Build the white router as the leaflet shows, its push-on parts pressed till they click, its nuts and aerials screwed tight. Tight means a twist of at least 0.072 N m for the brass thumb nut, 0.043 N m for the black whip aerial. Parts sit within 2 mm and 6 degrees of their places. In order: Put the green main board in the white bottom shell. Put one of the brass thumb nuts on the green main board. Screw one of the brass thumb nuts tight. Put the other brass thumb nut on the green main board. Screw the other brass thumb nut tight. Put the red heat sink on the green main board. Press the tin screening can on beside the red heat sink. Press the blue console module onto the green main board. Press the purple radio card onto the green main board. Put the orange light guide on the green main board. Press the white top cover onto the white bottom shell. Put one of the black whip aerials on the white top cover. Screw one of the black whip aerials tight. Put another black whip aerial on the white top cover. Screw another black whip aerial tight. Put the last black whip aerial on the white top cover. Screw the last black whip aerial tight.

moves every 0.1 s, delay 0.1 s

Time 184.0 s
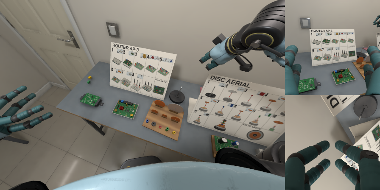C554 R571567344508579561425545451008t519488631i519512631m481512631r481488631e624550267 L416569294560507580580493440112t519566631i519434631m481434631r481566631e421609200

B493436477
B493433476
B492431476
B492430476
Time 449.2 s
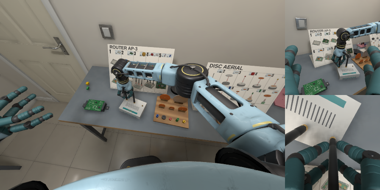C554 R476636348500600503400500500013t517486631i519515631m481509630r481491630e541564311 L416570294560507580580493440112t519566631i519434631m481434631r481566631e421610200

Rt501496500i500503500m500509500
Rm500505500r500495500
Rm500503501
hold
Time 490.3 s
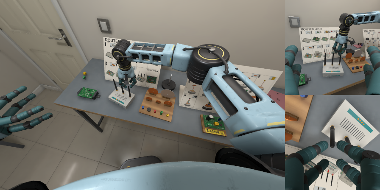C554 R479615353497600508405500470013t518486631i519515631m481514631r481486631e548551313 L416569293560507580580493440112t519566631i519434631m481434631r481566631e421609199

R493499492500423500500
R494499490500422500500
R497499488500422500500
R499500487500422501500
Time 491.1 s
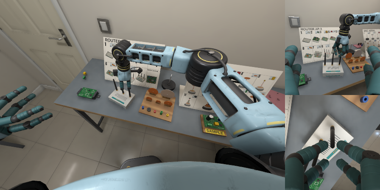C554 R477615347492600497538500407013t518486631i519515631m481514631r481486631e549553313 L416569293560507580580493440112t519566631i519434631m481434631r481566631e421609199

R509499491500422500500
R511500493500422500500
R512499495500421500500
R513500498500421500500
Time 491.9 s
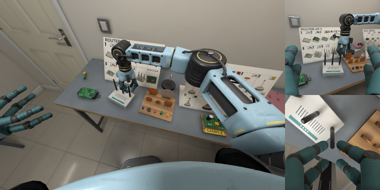C554 R483615345504600493588500547013t518486631i519515631m481514631r481486631e548553313 L416569293560507580580493440112t519566631i519434631m481434631r481566631e421609199

R508500508500422500500
R506499509500422500500
R503499510500421500500
R501499511500421500500
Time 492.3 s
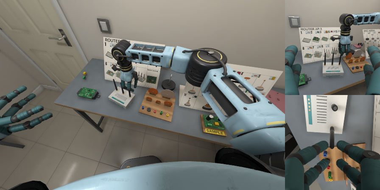C554 R485615348508600498524500597013t518486631i519515631m481514631r481486631e549553313 L416569293560507580580493440112t519566631i519434631m481434631r481566631e421609199

R499499510500421500500
R497499509500426500500
R498499506500445500500
Rt500505500i500495500m500495500r500505500
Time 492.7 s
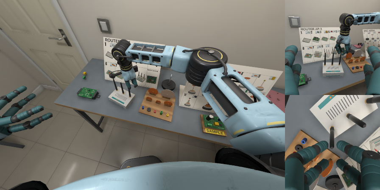C554 R485615351507600504446500584013t518486631i519515631m481514631r481486631e548552313 L416569293560507580580493440112t519566631i519434631m481434631r481566631e421609199

R500500501501486500500
Rt500505500i500495500m500495500r500505500
Rt500501500i500494500m500495500r500505500
Ri500499500m500495500r500505500
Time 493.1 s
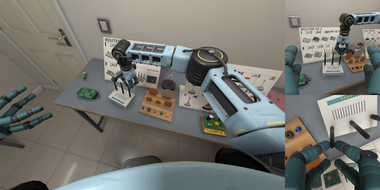C554 R484615352506600506430500572005t518489632i519511631m481510631r481490631e549552313 L416569293560507580580493440112t519566631i519434631m481434631r481566631e421609199

R501499500500500500500m500495500r500505500
Rt500505498i500495497m500497498r500503498
Ri500493497m500497498r500503498
R502500498500504500500t500506498m500496497r500504497
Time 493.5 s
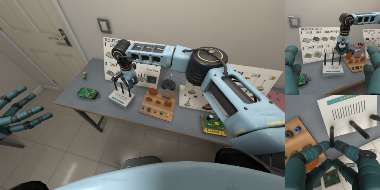C554 R484615352506600506430500572004t518489631i519509631m481507631r481493631e548552313 L416569293560507580580493440112t519566631i519434631m481434631r481566631e421609199

R503500496500522500500m500496498r500504498
R505500493500544500500
R505499491500561500500
R504499489500570500500
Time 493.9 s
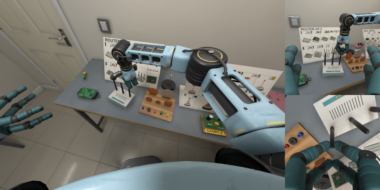C554 R485615351508600504459500591003t518490631i519509631m481506630r481494630e548552313 L416569293560507580580493440112t519566631i519434631m481434631r481566631e421609199

R502499488500573500500
R500500488500575500500
R498500488500575500500
R496500489500575500500
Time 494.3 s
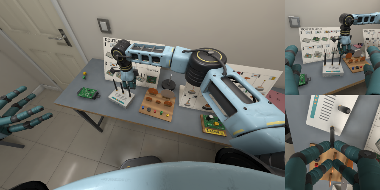C554 R485615347508600497536500593003t518490631i519509631m481506630r481494630e548553313 L416569293560507580580493440112t519566631i519434631m481434631r481566631e421609199

R494499490500575500500
R493499492500575500500e499499500
R491500494500575500500
R491500496500575500500
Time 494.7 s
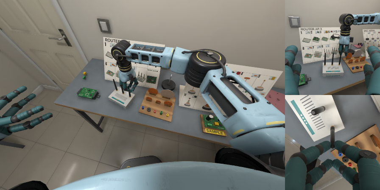C554 R482616345504600492592500539003t518491631i519510631m481506630r481494630e548554313 L416570293560507580580493440112t519566631i519434631m481434631r481566631e421609199

R490500498500575500500
R490499500500575500500
R491499503500575500500
R492499505500575500500
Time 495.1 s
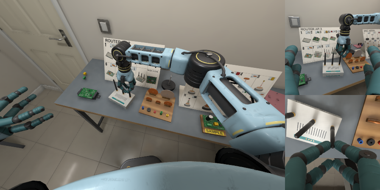C554 R479616345497600492592499462003t518491631i519510631m481506630r481494630e548554313 L416570293560507580580493440112t519566631i519434631m481434631r481566631e422610199

R493499506500575500500
R494499508500575500500
R496499509501575500500
R498499510501575500500
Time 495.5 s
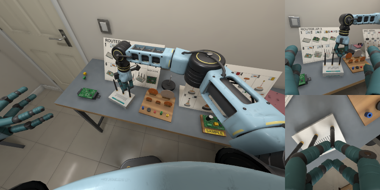C554 R477616347493600496537499407003t518491631i519510631m481506630r481494630e548554313 L416570293560507580580493440112t519566631i519434631m481434631r481566631e422609199

R501499510501575500500
R502499509500572501500t500503499i500494498m500498499r500503499
R503499507500553501500t500501500i500498500m500499500r500501500
R502500503500531501500t500499500i500501500m500501500r500499500
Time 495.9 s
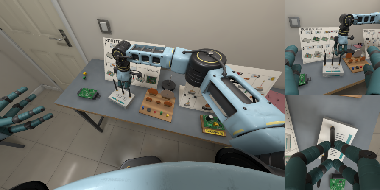C554 R477616351492600503463500407004t518490631i519510632m481507630r481493630e549553313 L416570293560507580580493440112t519566631i519434631m481434631r481566631e422609199

R502500501t500497500i500503500m500503500r500497500
Rt500495500i500505500m500505500r500495500
hold
Ri500503500m500504500r500496500
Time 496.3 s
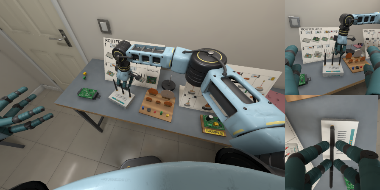C554 R477616351492600504453500412012t518486631i519514632m481511631r481489631e549553313 L416570293560507580580493440112t519566631i519434631m481434631r481566631e422609199

Ri500501499m500503500r500497500
Rr500497500
Rm500502500
Rt501500500
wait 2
R506499496499500497500m500501500r500499500
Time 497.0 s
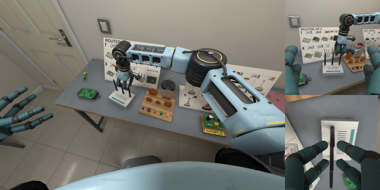C554 R477616351492600504453500412014t519485632i519515631m481514631r481486631e549553313 L416570293560507580580493440112t519566631i519434631m481434631r481566631e422609199

R512498493497500494500
R516498491496500492500
R518498491495500491500
R518498491495500491500
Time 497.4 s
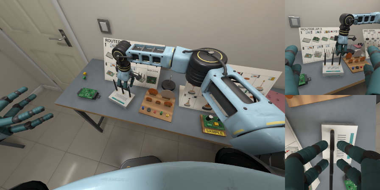C554 R480616349498600501453500412014t519485632i519515631m481515631r481485631e549553313 L416570293560507580580493440112t519566631i519434631m481434631r481566631e422609199

R517499491495500491500t500497499i500503500m500503500r500497500
R513510493
R508522495
R504532497t500499500
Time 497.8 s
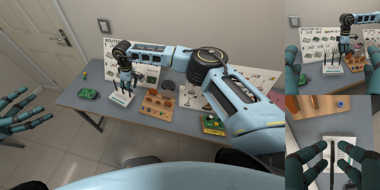C554 R485617347506600496453500412018t519483631i519517631m481517631r481483631e549553313 L416570293560507580580493440112t519566631i519434631m481434631r481566631e422609199

R502536498
R501535499
R501533499
R501528499
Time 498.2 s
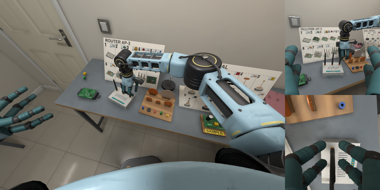C554 R485628347507600496453499412020t519482631i519518631m481518631r481482631e547559313 L416570293560507580580493440112t519566631i519434631m481434631r481566631e422609199

R501523499
R501514499
hold
hold
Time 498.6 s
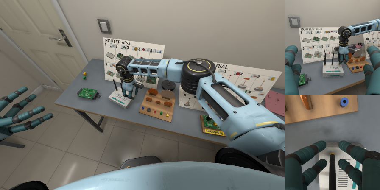C554 R485635347507600496453500412020t519482631i519518631m481518631r481482631e546562312 L416570293560507580580493440112t519566631i519434631m481434631r481566631e422609199

hold
hold
R502501499t500504500i500496500m500496500r500504500
R501503499t500503500i500495499m500495499r500505499
R501505499t500504500i500496500m500497500r500504500
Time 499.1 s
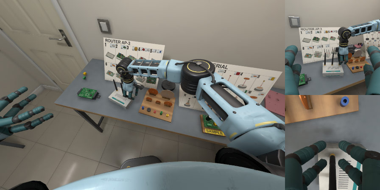C554 R485635347507600496453500412017t519484631i519516631m481517631r481483631e546562312 L416570293560507580580493440112t519566631i519434631m481434631r481566631e422609199

R501505499t500504500i500496500m500496500r500504500
Rt500504501i500496501m500497501r500503501
Rt500504500i500496500m500497500r500504500
Rt500505500i500495500m500496500r500499500
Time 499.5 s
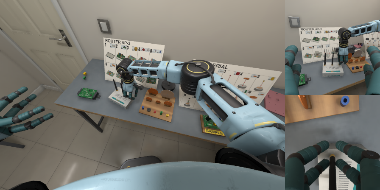C554 R485636347507600496453500412007t519488631i519512631m481513631r481487631e546562312 L416570293560507580580493440112t519566631i519434631m481434631r481566631e422610200

Rt500506500i500495500m500501500r500499500
Rt500505500i500495500m500501500
R501503499500502499500t500501499i500499499m500498499r500502499
R501503498500510499500t500504498i500493497m500491497r500509497
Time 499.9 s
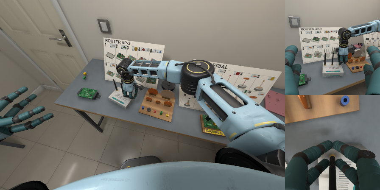C554 R485636347506600496453500412000t519494632i519508631m481513631r481487631e546562312 L416570294560507580580493440112t519566631i519434631m481434631r481566631e422610200

R500503497500519499500t500506497i500491496m500488496r500511496
R499503496499527500500t500510495i500485493m500483493r500516493
R498503496499531500500t500504498i500493497m500491497r500508497
R498503496499533500500t500502499i500496498m500494498r500505498
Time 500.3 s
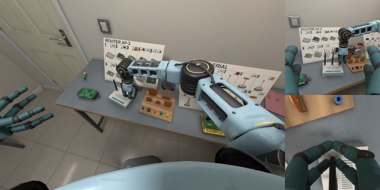C554 R484636346506600495437500422000t519495630i519506630m481511631r481489630e546563312 L416570294560507580580493440112t519566631i519434631m481434631r481566631e421610200

R498503496500533500500i500497498
R497503496500533500500t500502499
R497503496499533500500
R497503496499533500500r500506499
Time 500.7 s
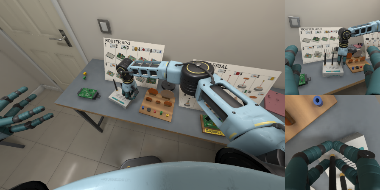C554 R483636346503600494414500448000t519494630i519507630m481511631r481488631e546563312 L416570294560507580580493440112t519566631i519434631m481434631r481566631e421610200

R497502497499533500500
R497503497499533500500
R497503498499532500500r500506498
R498503498499524500500t500502499i500497499
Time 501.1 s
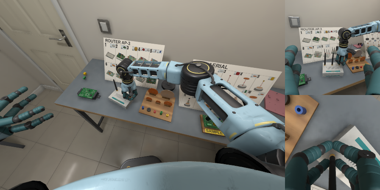C554 R482636345501600493402500481000t519494630i519507630m481511631r481488631e546563312 L416570294560507580580493440112t519566631i519434631m481434631r481566631e422610200

hold
hold
hold
hold
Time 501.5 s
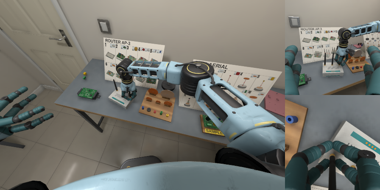C554 R481636345500600493400500497000t519494630i519507630m481511631r481488631e546563312 L416570294560507580580493440112t519566631i519434631m481434631r481566631e422610200

hold
Rt500501500i500498499m500495498r500505498
Rt500496500i500503500m500499499r500501499
Rt500491501i500508501m500503500r500497500
Rt500490501i500510501m500504500r500496500
Ri500508501m500504500r500496500
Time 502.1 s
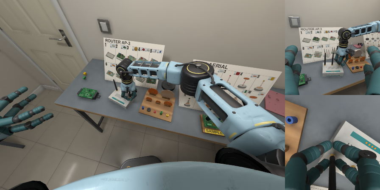C554 R481636345500600493400500497007t519488631i519511631m481513631r481486631e546563312 L416570294560507580580493440112t519566631i519434631m481434631r481566631e422610200

Rt500497500i500504500r500498500
hold
Ri500499500
R501501499
R501498499
R503497499499490500500
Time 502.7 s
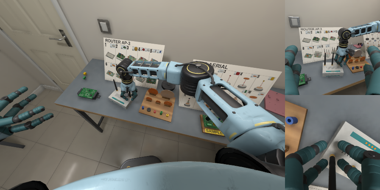C554 R481636345500600493400500497016t519484631i519516631m481516631r481484631e546563312 L416570294560507580580493440112t519566631i519434631m481434631r481566631e422610200

R506497500499472500500
R508498501500455500500
R509499502500444500500
R509499503500439500500
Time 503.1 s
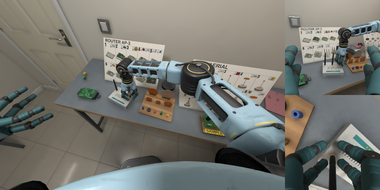C554 R482635345502600492405500468016t519484631i519516631m481516631r481484631e546563312 L416570293560507580580493440112t519566631i519434631m481434631r481566631e422609199

R508499504500438500500
R507500504500447500500t500503499i500496499m500496499r500504499
R505502503500465500500t500506498i500490497m500491497r500510497
R503503501t500505500i500494500m500495500r500506500
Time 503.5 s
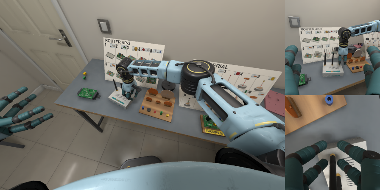C554 R485635346506600495441499419013t519485631i519514631m481515631r481485631e546562312 L416570293560507580580493440112t519566631i519434631m481434631r481566631e422609199

R502504500m500497501
R501504499t500502501i500498501m500502501r500498501
Rt500504500i500496500m500502500r500498500
Rt500505500i500495500
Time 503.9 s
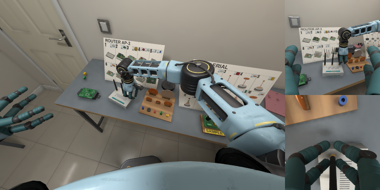C554 R485636347506600496450500414003t519489631i519509631m481513631r481487632e546563312 L416570293560507580580493440112t519566631i519434631m481434631r481566631e422610200

Rt500505500
Rt500503500i500499500m500499500r500502500
Rt500503498i500495497m500493498r500507498
R501503498500506499500t500503498i500494497r500508498
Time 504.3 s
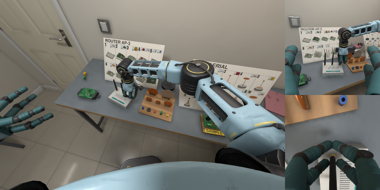C554 R485636347506600496450500414000t519493631i519507631m481513631r481488631e546563312 L416570294560507580580493440112t519566631i519434631m481434631r481566631e422610200

R500503497500515499500
R499503496500525499500
R498503495500531500500
R498503495499534500500
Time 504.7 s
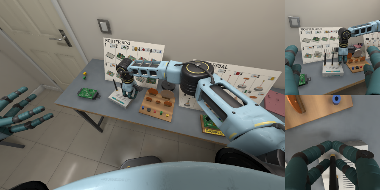C554 R484636346506600495434500425000t519493631i519506631m481512631r481489631e545563312 L416570294560507580580493440112t519566631i519434631m481434631r481566631e421610200

R497503495499534500500
R497503496499535500500
R497503496499535500500
R497503496499535500500
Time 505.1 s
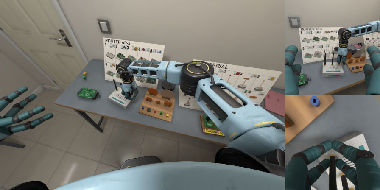C554 R483636345503600493412500453000t519493631i519506631m481512631r481489631e546563312 L416570294560507580580493440112t519566631i519434631m481434631r481566631e422610200

R497502496499535500500
R497502497499529499500t500502499
R498503497499520500500i500495498
hold
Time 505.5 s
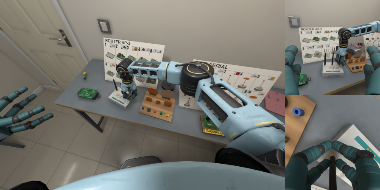C554 R482636345501600493402500483000t519493631i519506631m481512631r481489631e546564312 L416570294560507580580493440112t519566631i519434631m481434631r481566631e422610199

hold
hold
hold
Ri500496498
R501502498499505500500
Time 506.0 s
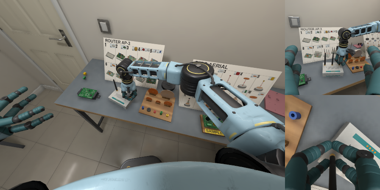C554 R481636345501600493401500486000t519493631i519506631m481512631r481489631e546564312 L416570293560507580580493440112t519566631i519434631m481434631r481566631e422610199

R499502498499514500500e498498500
R499503498499517500500
R499503498499514500500t500502499
hold
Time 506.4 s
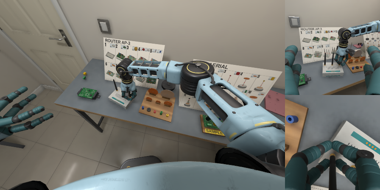C554 R481636345500600493400500499000t519493631i519506631m481512631r481489631e546563312 L416570293560507580580493440112t519566631i519434631m481434631r481566631e421609199

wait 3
Rt500502499
Rt500499499i500500499m500497499r500503498
Rt500494500i500506500m500501500r500499499
Rt500491501i500511501m500503501r500497500
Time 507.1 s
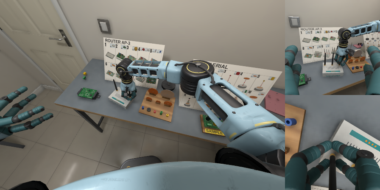C554 R481636345500600493400500502000t519492630i519506630m481512631r481488631e546562312 L416570293560507580580493440112t519566631i519434631m481434631r481566631e421609200

Ri500510501r500497500
Rm500503500r500497500
R501502499t500499500i500502500r500499500
R501500498m500501500
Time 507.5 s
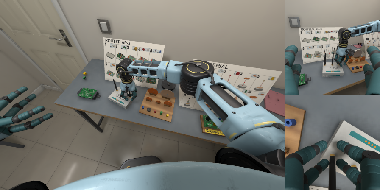C554 R481636345499600492400500502016t519484631i519516631m481515631r481485631e546563312 L416570294560507580580493440112t519566631i519434631m481434631r481566631e421609200

R502498498500498500500t500501500
R504498498500484500500i500499500
R507498499500467500500
R508499500500454500500
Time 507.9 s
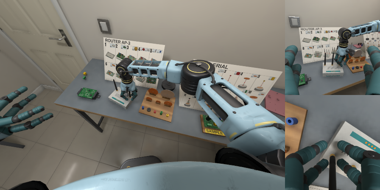C554 R481635344501600492401500489015t519484631i519515631m481516631r481485631e546562312 L416570293560507580580493440112t519566631i519434631m481434631r481566631e421609199

R509500501500450500500t500502500i500499500m500499500r500501500
R507502501500461500500t500506498i500492497m500492497r500508497
R504504500t500505500i500495500m500495500r500505500
R502504500t500505500i500496500m500495500r500504500
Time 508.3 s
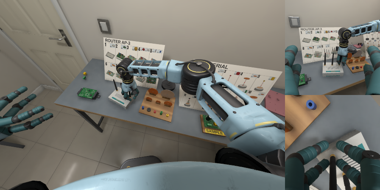C554 R483636345504600493415500447006t519489630i519511630m481512631r481488630e546562312 L416570293560507580580493440112t519566631i519434631m481434631r481566631e421609199

Rt500503501i500498501m500502501r500498501
Rt500504500i500496500m500502500
Rt500505500i500496500
Ri500496500
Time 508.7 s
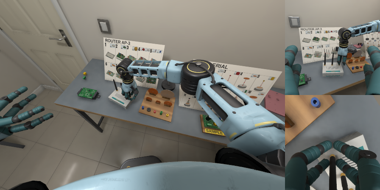C554 R483636345504600494417500445000t519493631i519508631m481514631r481486631e546562312 L416570294560507580580493440112t519566631i519434631m481434631r481566631e421609200

Rt500505498i500493497m500490497r500510497
R501503498500507499500t500508496i500487494m500484494r500515494
R500503498499515499500t500503498i500495498m500493498r500507498
R499503497499521499500
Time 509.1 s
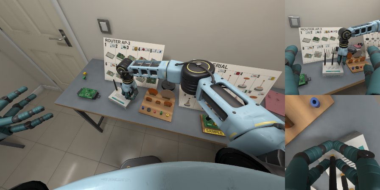C554 R483636345504600493414500449000t519495631i519507631m481512631r481489631e546562312 L416570294560507580580493440112t519566631i519434631m481434631r481566631e421609200

R498503497499524500500
R498503497500525500500
R498503497500525500500t500502499i500496498
R497503498499525500500
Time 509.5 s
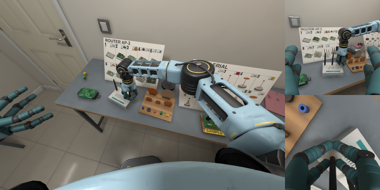C554 R482636345502600493404500471000t519494631i519507631m481512631r481488631e546562312 L416570294560507580580493440112t519566631i519434631m481434631r481566631e421609200

R497503498499524500500
R498503498499518500500
hold
hold
